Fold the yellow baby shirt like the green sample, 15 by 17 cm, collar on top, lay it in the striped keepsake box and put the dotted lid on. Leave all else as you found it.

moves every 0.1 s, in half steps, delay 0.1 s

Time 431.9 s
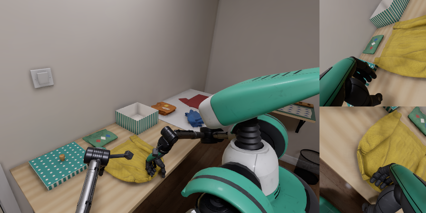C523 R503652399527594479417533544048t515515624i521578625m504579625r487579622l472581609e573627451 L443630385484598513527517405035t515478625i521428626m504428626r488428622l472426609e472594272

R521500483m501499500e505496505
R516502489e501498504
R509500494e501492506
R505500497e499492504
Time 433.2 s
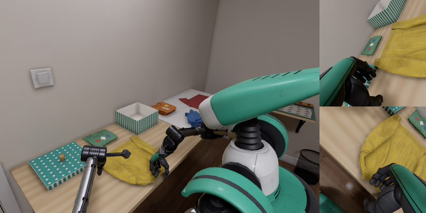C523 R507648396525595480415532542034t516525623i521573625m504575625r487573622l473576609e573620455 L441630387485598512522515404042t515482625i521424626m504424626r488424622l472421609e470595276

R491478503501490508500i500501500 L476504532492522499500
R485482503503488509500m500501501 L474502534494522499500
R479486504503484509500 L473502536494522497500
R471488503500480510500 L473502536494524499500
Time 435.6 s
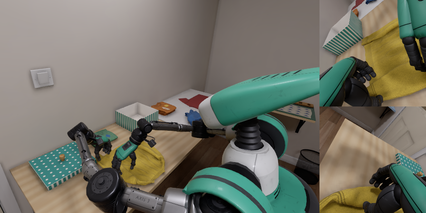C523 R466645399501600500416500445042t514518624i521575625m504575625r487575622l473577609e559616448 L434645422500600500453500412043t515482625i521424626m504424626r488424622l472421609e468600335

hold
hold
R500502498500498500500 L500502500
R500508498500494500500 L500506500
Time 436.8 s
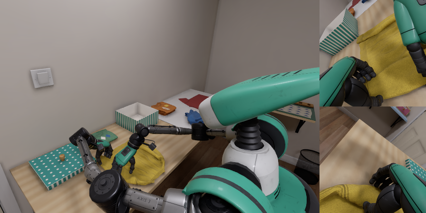C523 R466652398500600500427500432042t514518624i521575625m504575625r487575622l473577609e559619446 L434652422500600500451500413043t515482625i521424626m504424626r488424622l472421609e469603336

hold
L502502500
Rt501500500 L502500500
R500500500
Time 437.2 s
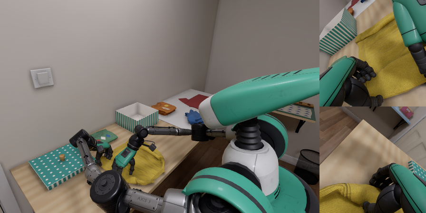C523 R466654398500600500430500428042t514518624i521575625m504575625r487575622l473577609e558619445 L434654422500600500450500413043t515482625i521424626m504424626r488424622l472421609e469604336

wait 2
Rt500505500i500495500m500495500r500494500l500495500 Lt500493500i500506500m500506500r500505500l501506500
hold
Ri500495500m500495500r500494500l500495500 Li500506500m500506500r500506500
Rt500504500i500495500m500495500r500494500l500495500 Lt500495500i500506500m500506500r500506500l500505500
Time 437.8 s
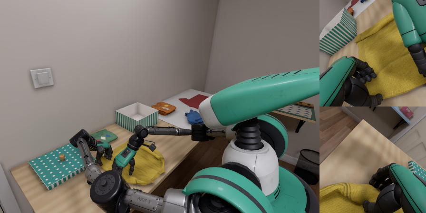C523 R466654398500600500430500428037t515520624i521572625m504573626r487572622l473575609e558619445 L434654422500600500450500413037t515479625i521427626m504427626r488426622l472424609e469604336

Rt500504500i500495500m500495500r500494500l500495500 Lt500495500i500506500m500506500r500506500l500505500
Ri500495500m500494500r500494500l500495500 Lt500495500i500506500m500506500r500506500l500505500
Rt500504500i500495500m500494500r500494500l500495500 Lt500495500i500506500m500506500r500506500l500505500
Rt500504500i500495500m500494500r500494500l500495500 Lt500495500i500506500m500506500r500506500l500505500
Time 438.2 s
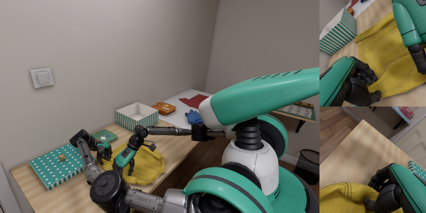C523 R466654398500600500430500428025t515525624i521565625m504565626r487564622l473568609e558619445 L434654422500600500450500413021t515472625i521435626m504436626r488434622l473431609e469604336

Rt500505500i500495500m500494500r500494500l500495500 Lt500495500i500507500m500506500r500506500l500505500
Rt500505500i500495500m500494500r500494499l500495500 Lt500495500i500507500m500506500r500506500l500505500
Rt500505500i500495500m500494500r500494499l500495500 Lt500495499i500507499m500506499r500506500l500505500
Rt500505500i500495500m500494500r500494500l500495500 Lt500494499i500507499m500506499r500506500l500505500
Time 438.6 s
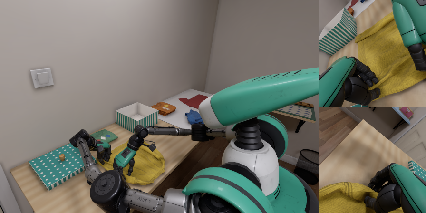C523 R466654398500600500430500428014t515530625i521559626m504558626r487557622l472562609e558619445 L434654422500600500450500413008t515466625i521443626m504443626r488442622l473437609e469604336

Rt500506500i500494500m500494500r500495500l500495500 Li500506499m500506499r500506499l500505500
Rt500506500i500494500m500493500r500495500l500495500 Li500505499m500505500r500506499l500505500
Rt500507499i500493499m500493499r500495500l500495500 Lt500495500i500505499m500505500r500506500l500505500
Rt500505499i500493498l500495500 Lm500504500l500505500
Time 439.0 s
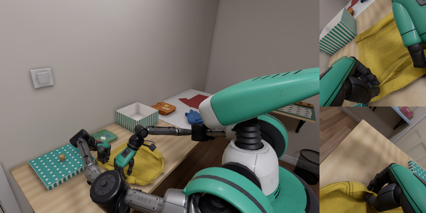C523 R466654398500600500430500428006t515533625i521554626m504553627r487551622l472556609e558619445 L434654422500600500450500413000t515463625i521449626m504449625r488449621l472443609e469604336

Rt501514496i499493497m500494497l500495500 Lt499493500l500505500
Rt503531487i498485493m501490494 Lt501481493i498511496m501506497l500505500
Rt506545477i497478489m502486492 Lt504465483i497520491m502511494
Rt507547473i499475487m502485491 Lt506454471i496527485m502515491
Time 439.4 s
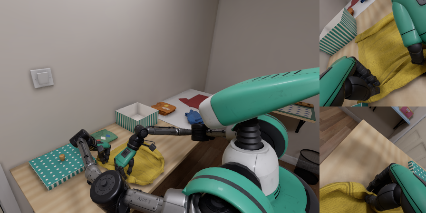C523 R466654398500600500430500428003t515534625i520552626m503551627r487548622l472550609e558619445 L434654422500600500450500413000t515462626i522449626m503451626r488453622l472450609e469604336

Rt507546474 Li497527486
Ri498474487m503484491
Lt506455472
hold
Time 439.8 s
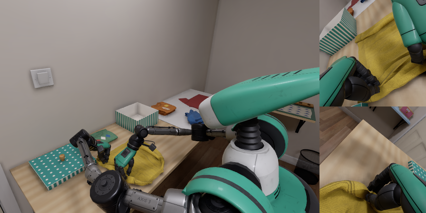C523 R466654398500600500430500428001t515535625i521552626m504552627r487548623l472549609e558619445 L434654422500600500450500413000t516461625i522449626m504452626r488453622l472452609e469604336

hold
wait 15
R502494500 L500492500
R504488503 L502484502e498486502
R505482505 L503478505500502500500e498482502
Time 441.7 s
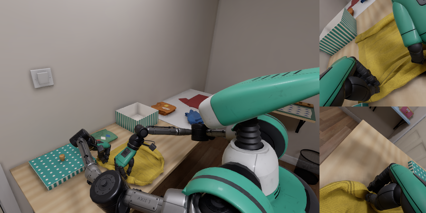C523 R466653398500600500430500428001t515535625i521552626m504552627r487548623l472549609e558619445 L434653422500600500450500413000t515461625i521449626m504452626r488453622l472452609e469603336

R505480507 L507476507
R508482510 L510478510
R512482514502502500500e511488516 L512478514
R517486519502504500500 L517482521
